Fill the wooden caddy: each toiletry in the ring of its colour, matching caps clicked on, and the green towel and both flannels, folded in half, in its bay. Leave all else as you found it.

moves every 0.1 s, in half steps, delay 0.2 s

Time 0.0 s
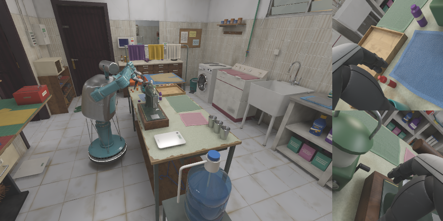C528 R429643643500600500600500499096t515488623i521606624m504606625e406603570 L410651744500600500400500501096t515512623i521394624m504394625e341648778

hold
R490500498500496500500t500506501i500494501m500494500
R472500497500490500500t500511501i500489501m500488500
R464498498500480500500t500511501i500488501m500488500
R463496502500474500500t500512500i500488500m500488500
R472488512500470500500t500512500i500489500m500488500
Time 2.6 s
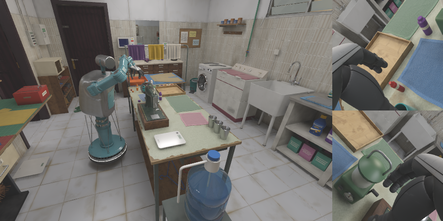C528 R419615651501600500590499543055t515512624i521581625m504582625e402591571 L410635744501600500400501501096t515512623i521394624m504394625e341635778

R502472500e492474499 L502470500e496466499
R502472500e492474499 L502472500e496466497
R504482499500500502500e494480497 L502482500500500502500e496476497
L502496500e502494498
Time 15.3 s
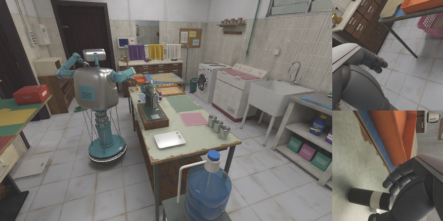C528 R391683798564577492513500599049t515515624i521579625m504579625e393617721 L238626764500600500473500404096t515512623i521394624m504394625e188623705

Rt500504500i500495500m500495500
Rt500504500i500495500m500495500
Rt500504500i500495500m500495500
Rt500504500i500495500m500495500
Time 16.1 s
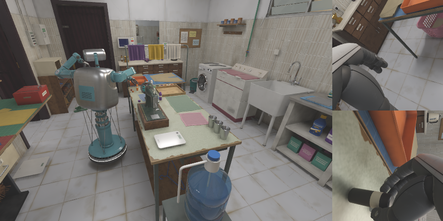C528 R391683798564577492513500599026t516525624i521566625m504566625e393617721 L238626764500600500473500404096t515512623i521394624m504394625e188623705

Rt500503499i500498499m500499499
Rt500511497i500494498m500498498
Rt501518494i499490496m500496497
Rt501520494i499488496m500494498
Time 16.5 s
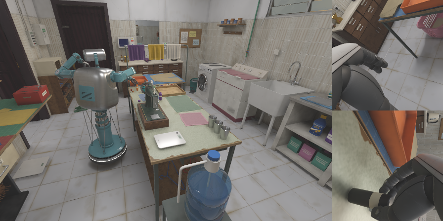C528 R391683798564577492513500599022t516526625i521564625m504563625e393617721 L238626764500600500473500404096t515512623i521394624m504394625e188623705

Rt502519494i499487496m500493498
hold
hold
R498480500
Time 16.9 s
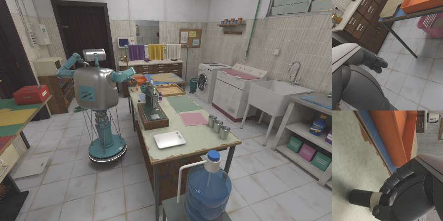C528 R391683798564577492513500599020t515528624i521563625m504563625e393617721 L238626764500600500473500404096t515512623i521394624m504394625e188623705

R498458498
R500432498
R502416500
R506408503e511444492
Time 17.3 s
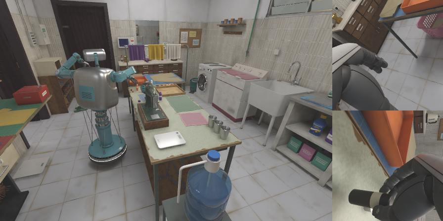C528 R391675798564577492513500599020t515528624i521563625m504563625e395612720 L238626764500600500473500404096t515512623i521394624m504394625e188623705

R512410504e510444489
R531422497
R551438488500504502500
R569460477500508502500
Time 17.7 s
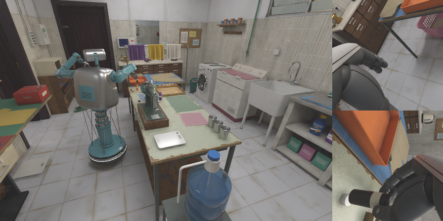C528 R394656798564577492513499599020t515528624i521563625m504563625e399601718 L238626764500600500473500404096t515512623i521394624m504394625e188623705

R578476468500510500500
R583486463498510498500
R585490461498510500500e556484465
R583494461500510500500
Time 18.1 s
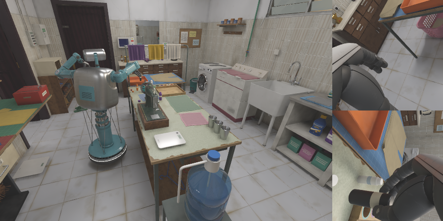C528 R408650793563577489518499598020t515528624i521563625m504563625e408598713 L238626764500600500473500404096t515512623i521394624m504394625e188623705

R584496459500510500500
R584498459500510500500
R582500457500510500500
R580502456498510500500e544496456
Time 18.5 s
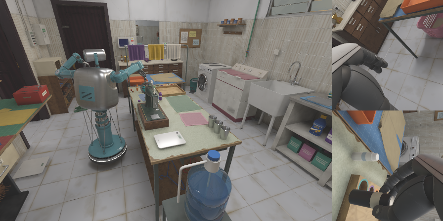C528 R426649784562577484525500597020t515528624i521563625m504563625e420596705 L238626764500600500473500404096t515512623i521394624m504394625e188623705

R580500456498508500500e542496454
R580498454500508500500e543500450
R576502454500506500500e540502452
R558500465500506500500
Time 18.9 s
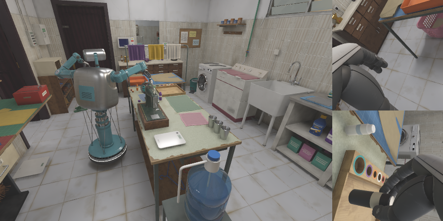C528 R444649774561577480531500595020t515528624i521563625m504563625e430595695 L238626764500600500473500404096t515512623i521394624m504394625e188623705

R536500479
R515498492
hold
hold
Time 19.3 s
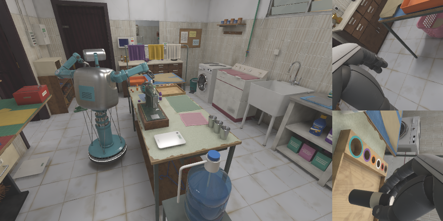C528 R455649767560577478535500594020t515528624i521563625m504563625e437596686 L238626764500600500473500404096t515512623i521394624m504394625e188623705

R500500500
hold
B506501500
B516502500
B527503500
B537503500
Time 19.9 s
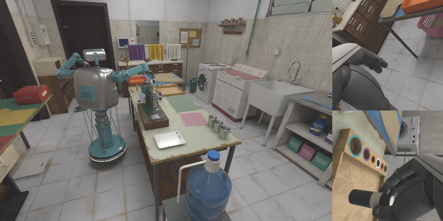C528 R455649768560577478535500594020t515528624i521563625m504563625e438596689 L239626765500600500473500404096t515512623i521394624m504394625e189623708

B546504500
B553506501
B559507501
B563507501
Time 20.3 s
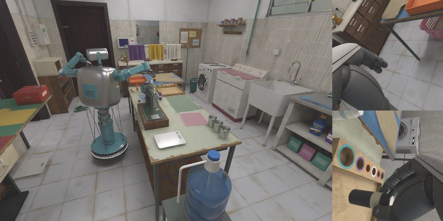C528 R458649786560577478535500594020t515528624i521563625m504563625e441596709 L242626783500600500473500404096t515512623i521394624m504394625e192623727

B564506500
B563506500
B561506500
B557506501
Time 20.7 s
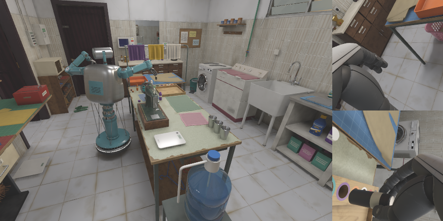C528 R462649811560577478534500594020t515528624i521563625m504563625e444596730 L245626808500600500473500404096t515512623i521394624m504394625e195623748

B550506501
B542505500
B534503500
Rt501518495 B524502500
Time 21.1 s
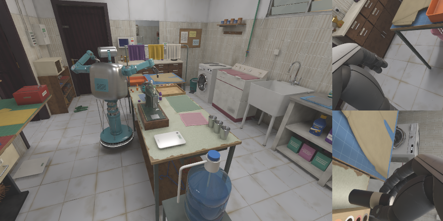C528 R466650837560577478534500594020t515528624i521563625m504563625e448596756 L250626834500600500474500404096t515512623i521394624m504394625e199623773

B513501500
hold
hold
hold
